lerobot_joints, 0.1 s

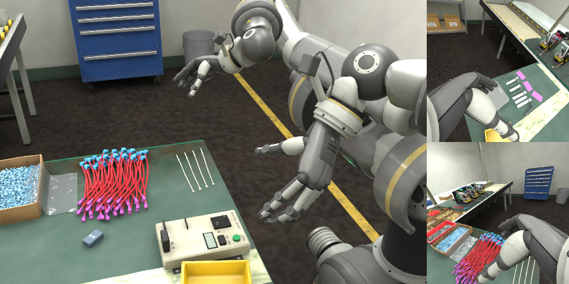R joints 30 126 49 144 81 -99 172, 601 -256 316, 74 7 -67, 9 -100 -1, 80, tips 13 -10 103, 17 89 104, 3 75 104, -11 82 103, -23 85 87. L joints 46 127 41 131 -75 76 -21, 603 208 364, 61 -48 -63, -25 -87 42, 81, tips 13 10 103, 18 -89 104, 3 -89 105, -11 -90 102, -24 -88 86. Torso joints 61. Camera 809 627 706, -26 -82 -51, -95 30 0
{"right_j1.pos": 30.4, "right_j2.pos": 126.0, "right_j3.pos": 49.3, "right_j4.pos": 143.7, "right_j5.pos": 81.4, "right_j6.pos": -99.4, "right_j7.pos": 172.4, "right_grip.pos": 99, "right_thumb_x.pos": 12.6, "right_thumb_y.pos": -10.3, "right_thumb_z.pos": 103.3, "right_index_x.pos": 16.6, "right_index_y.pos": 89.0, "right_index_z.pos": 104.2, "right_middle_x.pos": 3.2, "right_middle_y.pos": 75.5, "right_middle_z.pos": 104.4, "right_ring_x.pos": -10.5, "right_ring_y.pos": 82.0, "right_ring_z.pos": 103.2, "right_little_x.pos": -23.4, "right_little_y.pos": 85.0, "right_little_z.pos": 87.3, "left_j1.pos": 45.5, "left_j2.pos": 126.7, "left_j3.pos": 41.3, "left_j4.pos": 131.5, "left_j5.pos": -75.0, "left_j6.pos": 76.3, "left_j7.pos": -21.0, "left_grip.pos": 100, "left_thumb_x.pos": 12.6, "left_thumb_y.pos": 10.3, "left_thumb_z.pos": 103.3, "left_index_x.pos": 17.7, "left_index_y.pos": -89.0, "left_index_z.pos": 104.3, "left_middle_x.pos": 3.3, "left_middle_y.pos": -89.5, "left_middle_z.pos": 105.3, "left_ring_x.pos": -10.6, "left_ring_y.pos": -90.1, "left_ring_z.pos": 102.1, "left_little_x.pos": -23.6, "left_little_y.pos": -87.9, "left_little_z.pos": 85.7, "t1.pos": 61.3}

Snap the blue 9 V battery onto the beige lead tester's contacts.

{"right_j1.pos": 30.4, "right_j2.pos": 126.0, "right_j3.pos": 49.3, "right_j4.pos": 143.7, "right_j5.pos": 81.3, "right_j6.pos": -99.4, "right_j7.pos": 172.4, "right_grip.pos": 75, "right_thumb_x.pos": 12.5, "right_thumb_y.pos": -10.3, "right_thumb_z.pos": 103.3, "right_index_x.pos": 12.6, "right_index_y.pos": 89.0, "right_index_z.pos": 104.2, "right_middle_x.pos": 5.2, "right_middle_y.pos": 36.5, "right_middle_z.pos": 65.4, "right_ring_x.pos": -8.5, "right_ring_y.pos": 33.0, "right_ring_z.pos": 62.2, "right_little_x.pos": -17.4, "right_little_y.pos": 32.0, "right_little_z.pos": 68.3, "left_j1.pos": 45.5, "left_j2.pos": 126.7, "left_j3.pos": 41.3, "left_j4.pos": 131.5, "left_j5.pos": -75.1, "left_j6.pos": 76.3, "left_j7.pos": -21.0, "left_grip.pos": 100, "left_thumb_x.pos": 12.6, "left_thumb_y.pos": 10.3, "left_thumb_z.pos": 103.3, "left_index_x.pos": 17.7, "left_index_y.pos": -89.0, "left_index_z.pos": 104.3, "left_middle_x.pos": 3.3, "left_middle_y.pos": -89.5, "left_middle_z.pos": 105.3, "left_ring_x.pos": -10.6, "left_ring_y.pos": -90.1, "left_ring_z.pos": 102.1, "left_little_x.pos": -23.6, "left_little_y.pos": -87.9, "left_little_z.pos": 85.7, "t1.pos": 61.3}
